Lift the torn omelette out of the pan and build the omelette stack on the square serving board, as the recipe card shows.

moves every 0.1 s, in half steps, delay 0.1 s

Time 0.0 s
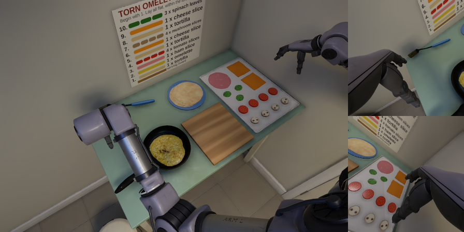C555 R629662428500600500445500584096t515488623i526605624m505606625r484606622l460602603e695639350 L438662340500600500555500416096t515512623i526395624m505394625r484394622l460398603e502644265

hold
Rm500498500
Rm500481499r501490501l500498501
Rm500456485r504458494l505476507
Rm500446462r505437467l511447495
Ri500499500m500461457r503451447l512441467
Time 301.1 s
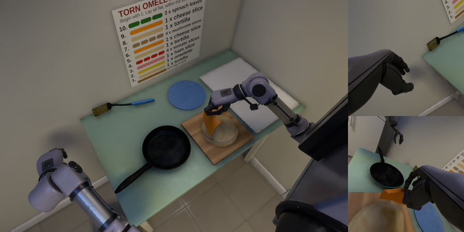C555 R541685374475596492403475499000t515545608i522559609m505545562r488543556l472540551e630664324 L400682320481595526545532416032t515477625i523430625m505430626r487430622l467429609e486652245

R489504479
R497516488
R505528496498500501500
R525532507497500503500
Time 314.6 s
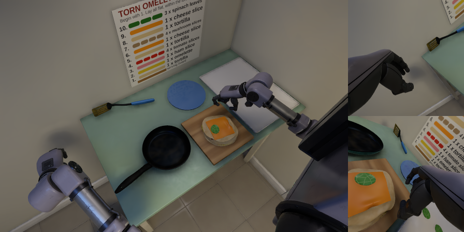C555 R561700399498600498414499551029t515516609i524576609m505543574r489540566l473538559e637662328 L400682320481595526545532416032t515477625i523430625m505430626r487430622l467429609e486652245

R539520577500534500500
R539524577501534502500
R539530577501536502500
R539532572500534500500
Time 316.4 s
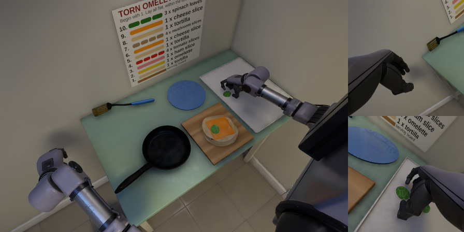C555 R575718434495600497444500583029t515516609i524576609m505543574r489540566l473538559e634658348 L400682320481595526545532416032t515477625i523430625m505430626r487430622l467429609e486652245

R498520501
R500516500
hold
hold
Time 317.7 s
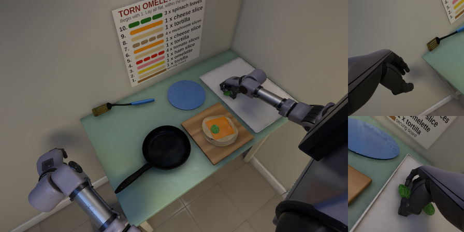C555 R575722436495600498444499583019t516522608i523569609m505543574r489540566l473538559e631658348 L400682320481595526545532416032t515477625i523430625m505430626r487430622l467429609e486652245

Rm500500497r500500498l500500498
Rt500501501
Ri500499500m500500498r500501498l500500498
Rt500501500i500499500
Rt500502500i500498500
Rt500501500
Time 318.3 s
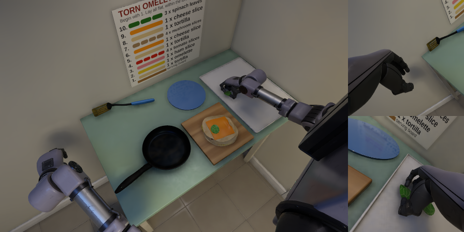C555 R575722436496600498444499583017t516523608i523567609m505543571r489541563l473538557e631658348 L400682320481595526545532416032t515477625i523430625m505430626r487430622l467429609e486652245

R500496500
R500486500t500501500m500500501l500500501
R500462500r500499501
R500442500
R500432500m500500501
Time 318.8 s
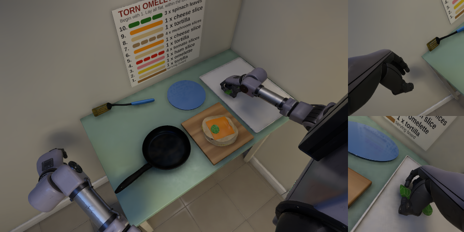C555 R575717436495600498445499583015t516524608i523566609m505543571r489540563l473538557e634657349 L400682320481595526545532416032t515477625i523430625m505430626r487430622l467429609e486652245

R500434500r500500501l500500501
R500460500
Rm500500501
hold
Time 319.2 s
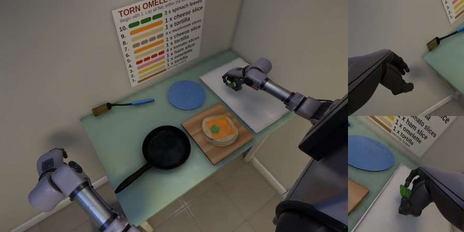C555 R575706436496600498445499583015t516524608i523566609m505543572r489540564l473538558e638655350 L400682320482595526545532416032t515477625i523430625m505430626r487430622l467429609e486652245

R500500500
hold
R498498490500496500500
R489492468500490500500
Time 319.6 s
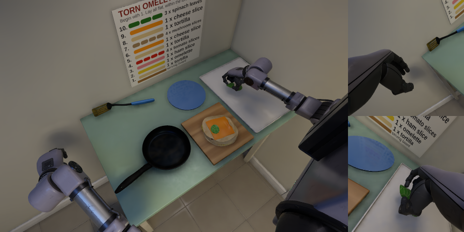C555 R575706436495600498444499583015t516524608i523566609m505543573r489540564l473538558e638655351 L400682320481595526545532416032t515477625i523430625m505430626r487430622l467429609e486652245

R480486443502484499500
R473484420501478497500
R466486406501474497500
R465492402499474498500
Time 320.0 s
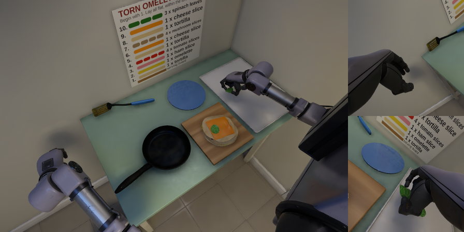C555 R570703423497600499434499575015t516524608i523566609m505543573r489540565l473538558e640657344 L400682320481595526545532416032t515477625i523430625m505430626r487430622l467429609e486652245

R466496399499472498500
R466500399501472497500
R465502402502472499500
R463504403500472500500
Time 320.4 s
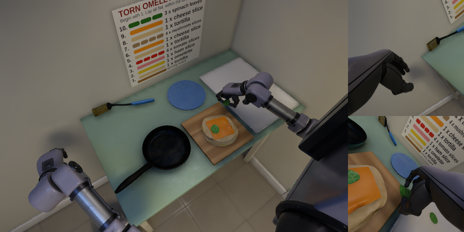C555 R563702401499600500420499560015t516524608i523566609m505543573r489540565l473538558e637662329 L400682320481595526545532416032t515477625i523430625m505430626r487430622l467429609e486652245

R469510411499474498500
R474522428499480498500
R485532454499488498500
R494534481
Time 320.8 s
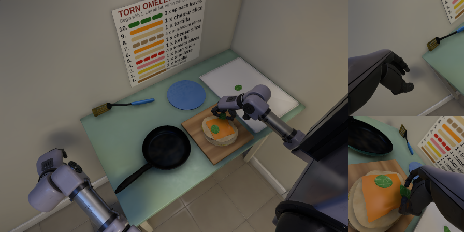C555 R557707383500600500411500546015t516524608i523566609m505543573r489540565l473538558e627665310 L400682320481595526545532416032t515477625i523430625m505430626r487430622l467429609e486652245

R498526496
hold
hold
R501500502
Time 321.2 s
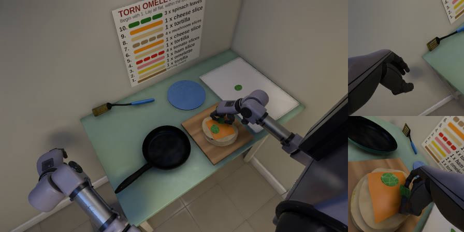C555 R556710383500600500411500545015t516524608i523566609m505543573r489540565l473538558e627665309 L400682320481595526545532416032t515477625i523430625m505430626r487430622l467429609e486652245

hold
Rt500499500i500501500r500500501
Rt499496501i500505501m500500501l500500501
Rt500493501i501509501r500500501
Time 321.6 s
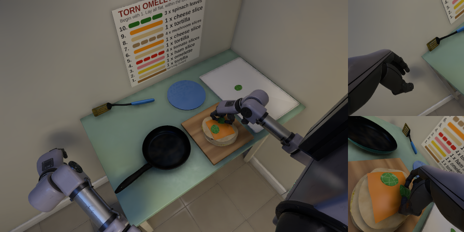C555 R556710383500600500411500545016t516523608i523566609m505543573r489540565l473538558e627665310 L400682320481595526545532416032t515477625i523430625m505430626r487430622l467429609e486652245

Rt500493500i501510500r500500501
hold
hold
hold
